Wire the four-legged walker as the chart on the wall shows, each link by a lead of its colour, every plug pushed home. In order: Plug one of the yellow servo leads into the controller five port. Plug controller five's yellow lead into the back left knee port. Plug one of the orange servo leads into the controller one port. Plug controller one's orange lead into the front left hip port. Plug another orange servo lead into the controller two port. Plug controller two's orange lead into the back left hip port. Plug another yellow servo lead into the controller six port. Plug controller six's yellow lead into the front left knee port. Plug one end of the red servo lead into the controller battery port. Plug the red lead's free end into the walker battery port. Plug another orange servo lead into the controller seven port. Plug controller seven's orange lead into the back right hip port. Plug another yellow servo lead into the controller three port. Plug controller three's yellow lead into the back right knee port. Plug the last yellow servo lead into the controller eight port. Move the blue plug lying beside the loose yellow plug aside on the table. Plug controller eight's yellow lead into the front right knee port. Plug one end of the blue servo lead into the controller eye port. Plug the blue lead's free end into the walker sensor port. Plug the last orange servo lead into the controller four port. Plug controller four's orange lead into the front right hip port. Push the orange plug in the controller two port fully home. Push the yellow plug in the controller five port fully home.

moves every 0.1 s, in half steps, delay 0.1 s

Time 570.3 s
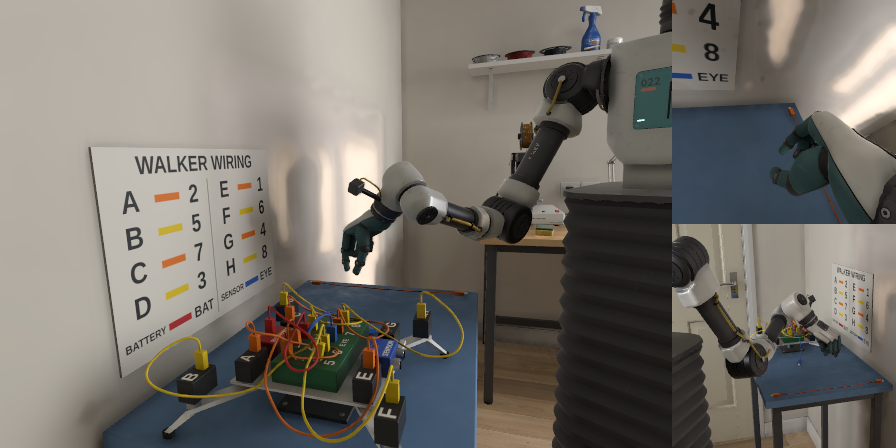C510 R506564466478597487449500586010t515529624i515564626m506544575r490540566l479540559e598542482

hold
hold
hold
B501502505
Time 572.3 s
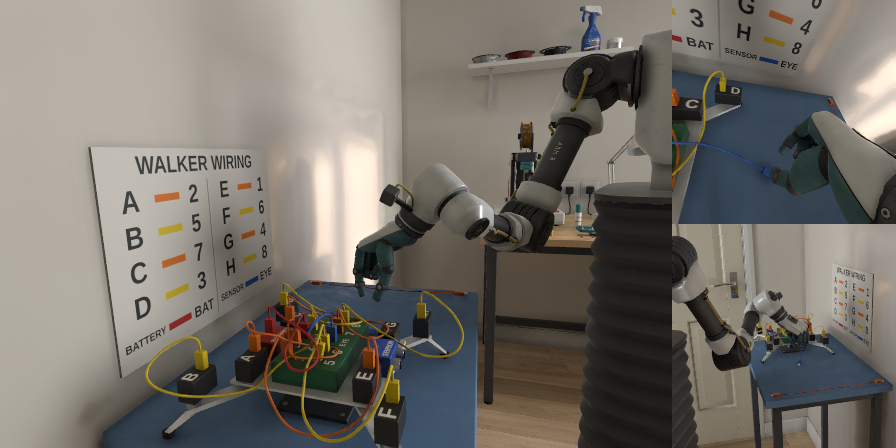C510 R511564426481597483434500575010t515529624i515564626m506544575r490540566l479540559e600543460

R502498495502500501500t500501500i500499500
R504500491
R502512495
R502522501497500501500
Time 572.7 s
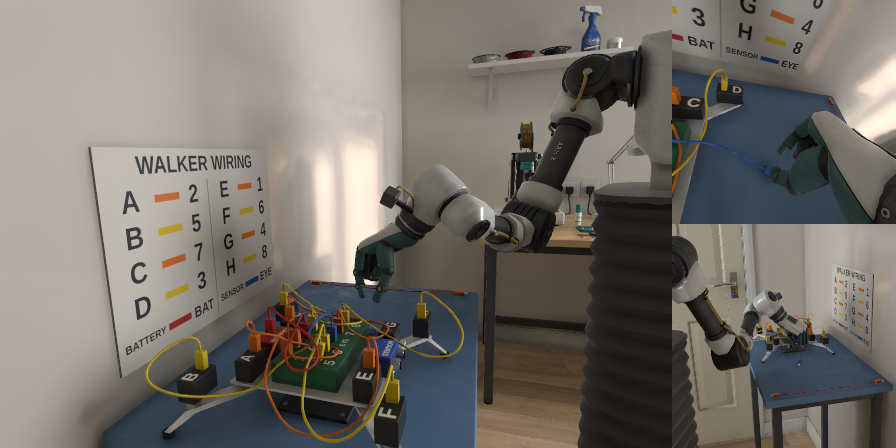C510 R512565425481597484434499575009t515530624i515563626m506544575r490540566l479540559e600543459

R501520503i500501500
R501506503
R502496501
hold
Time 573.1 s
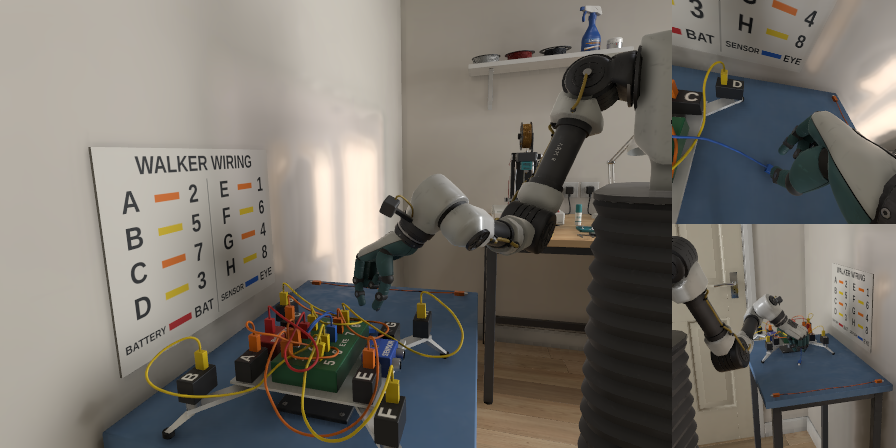C510 R511568425481597483434500575009t515530624i516564626m506544575r490540566l479540559e601543460

hold
R503520499
R503542499
R504552502
R504542502
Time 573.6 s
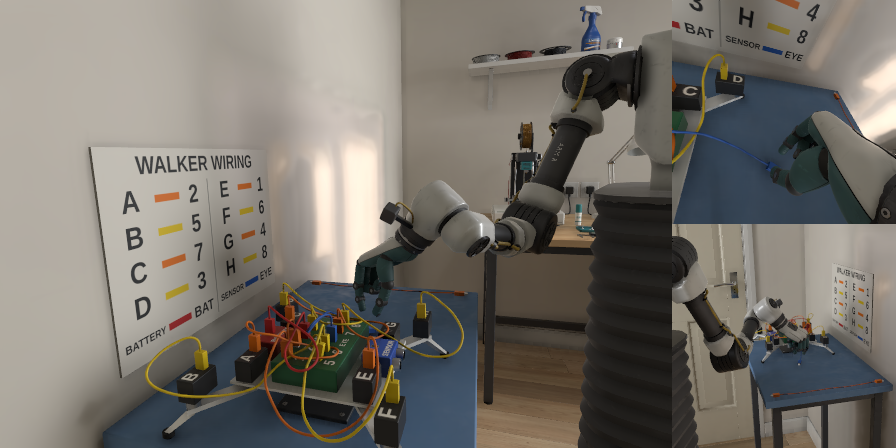C510 R511573425481597483434500575009t515530624i516564626m506544575r490540566l479540559e602544460

R504530500
R503520499
hold
hold
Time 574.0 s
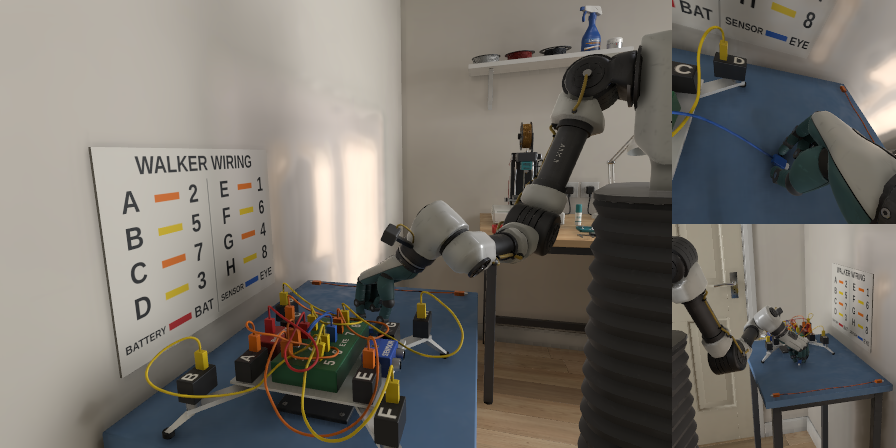C510 R511581425481597483434500575009t515530624i516564626m506544575r490540566l479540559e604545460

hold
Rt500505500i500495500
hold
Rt500505500i500494500
Rt500505500i501494500
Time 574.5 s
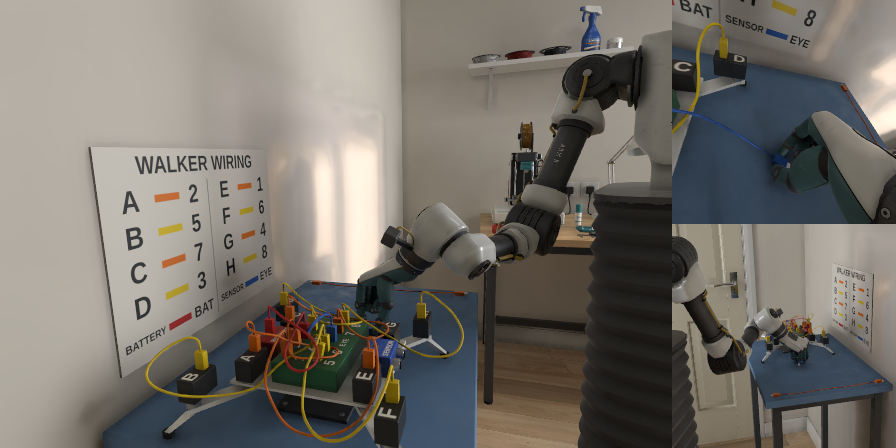C510 R511581425481597483434500575004t515533624i516560626m506544575r490540566l479540559e604545460

Rt500503499i500496499m500500499
Rt501507497i502492497m500500497r500500497l500500498
Rt501509496i501492496
Rt501511497i501491497m500500497r500500497l500500497
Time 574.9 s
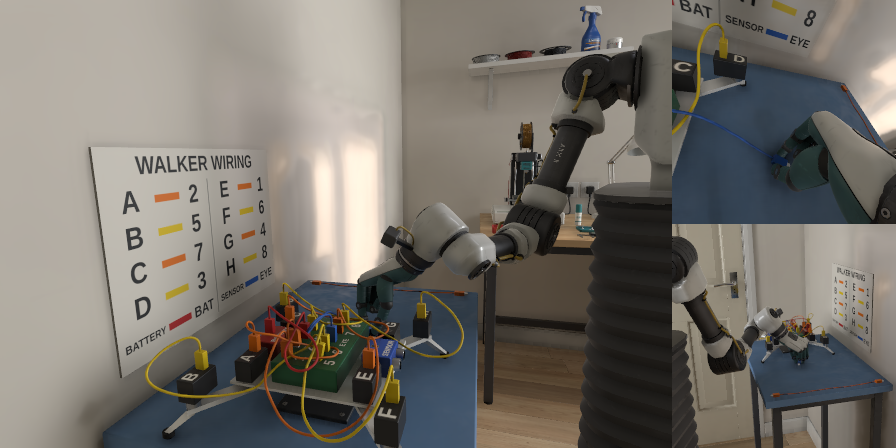C510 R511581425481597483434500575002t515534625i516558626m506544574r490540565l479540559e604545460

Rm500500497r500500497
Rt501510498m500500497r500500497l501501498
Ri502490497m500500497r500500497l501501498
hold
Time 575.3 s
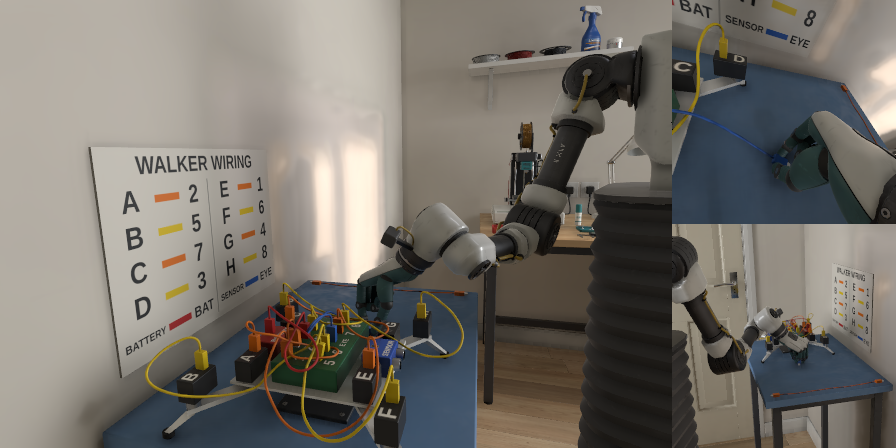C510 R511581425481597483434500575001t515535624i516558626m506544569r490540561l479540555e604545460

Rt501509497m500500497r500501497l500500498
R504498502
R505498504m500500497r500501498l500500498
R504496506
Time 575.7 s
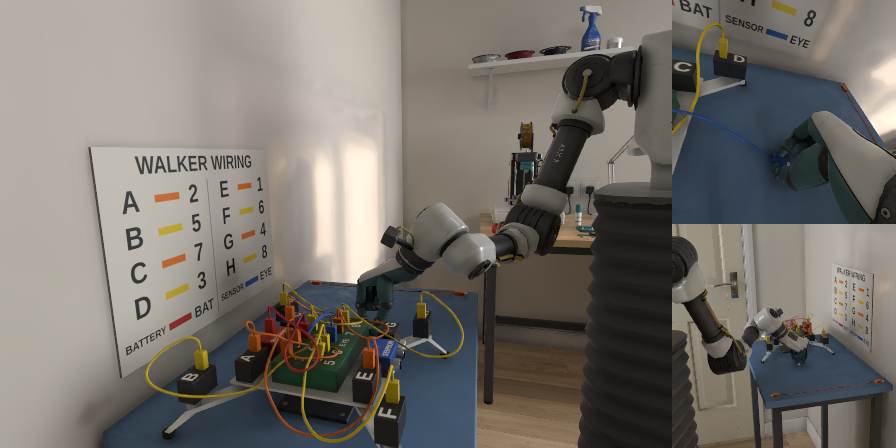C510 R512581425481597483434500575001t515535624i516558626m506544567r490541558l479541553e604545460

R504496506500496500500m500500497r500501498l500501499
R505496504500490500500
R505496504500484500500
R502496505500476500500m500501499r499502499
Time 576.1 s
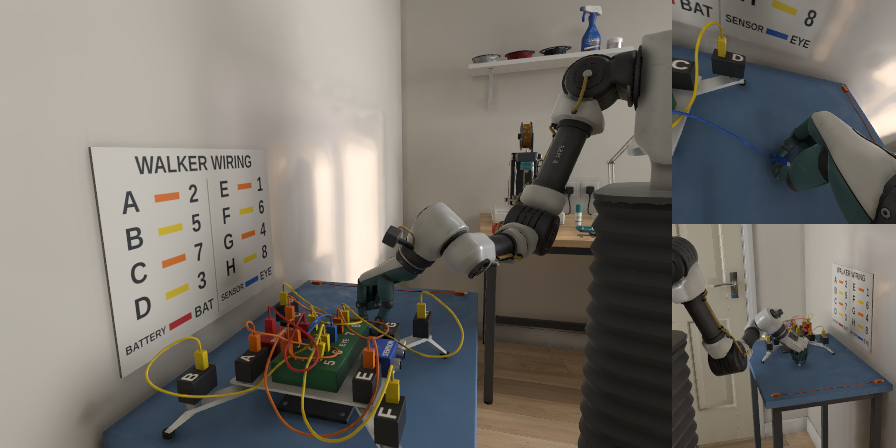C510 R512581426482597482431500572001t515535624i516558626m506544563r490542556l478541551e604545464

R502496505500474500500
R502498505500476500500
R503496503499478502500
R501496503499478502500
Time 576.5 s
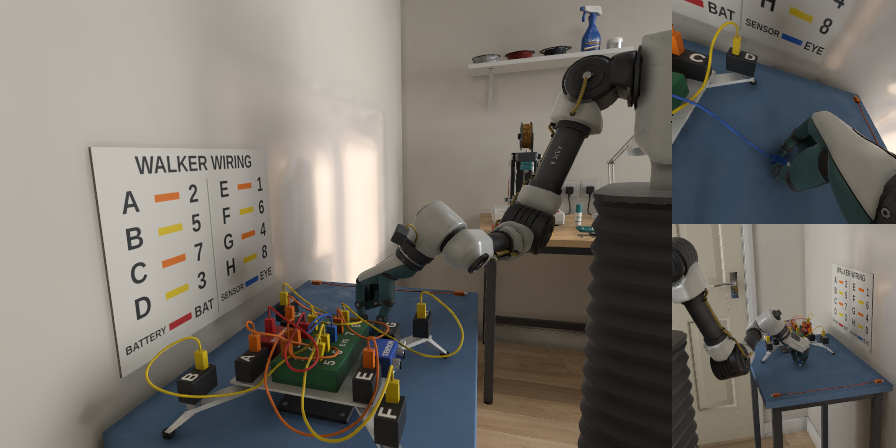C510 R512581427485597479420500559002t515535624i516558626m506545562r490543556l478542551e605546470

R502496501500478500500
R501496503500476500500
R501496503500474500500
R503498503500474500500
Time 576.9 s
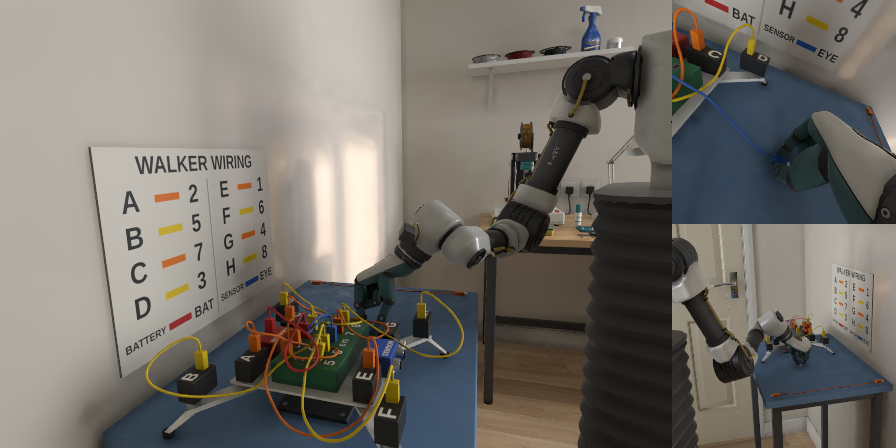C510 R512581427488597477412500548002t515535624i516558626m506545562r490543556l478542551e605545474

R501496503500476500500
R501498503500476500500
R502496501499474502500
R502496501500474500500
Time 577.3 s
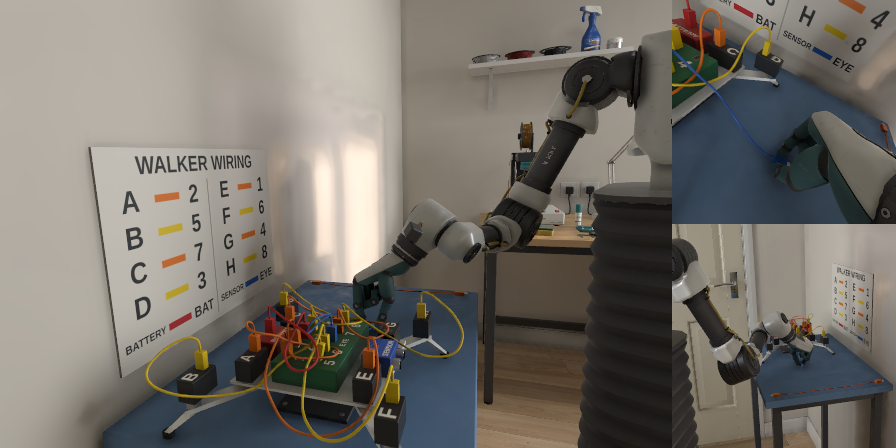C510 R512581428492597476405500531002t515535624i516558626m506545562r490543556l478542551e604544481

R501496503500474500500
R501496503500476500500
R503498503500476500500
R502496501500476500500t502509498
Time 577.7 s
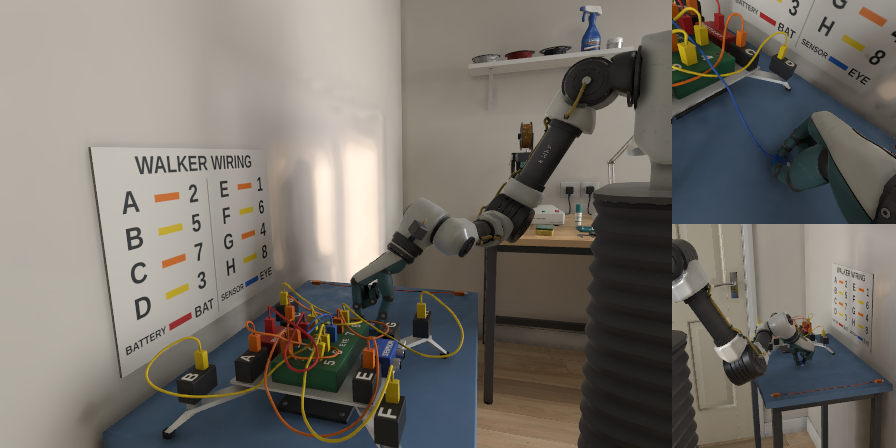C510 R512581428496597475401500514002t515535624i516558626m506545562r490543556l478542551e602542487

R502496501500472500500
R501496503500466500500
R502498505500464500500
R500496504497466501500
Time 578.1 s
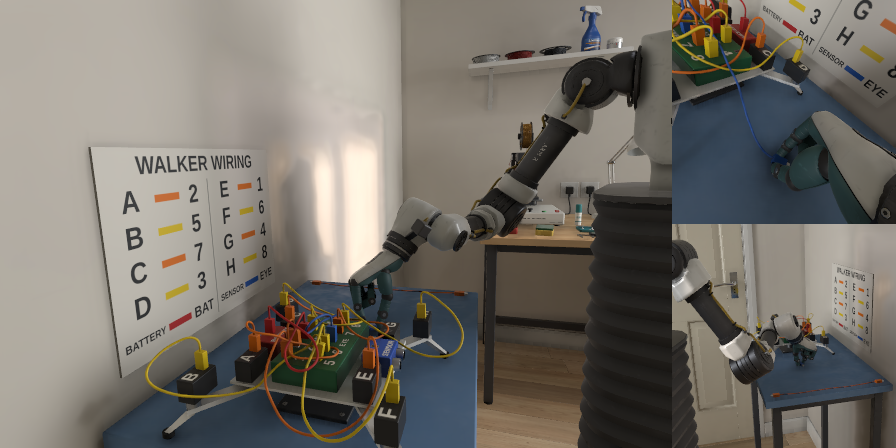C510 R513581429502597475400500491002t516534625i516558626m506545562r490543556l478542551e599538496

R503496503498474499500
R503496503500482500500
R503498503500490500500
R502498501
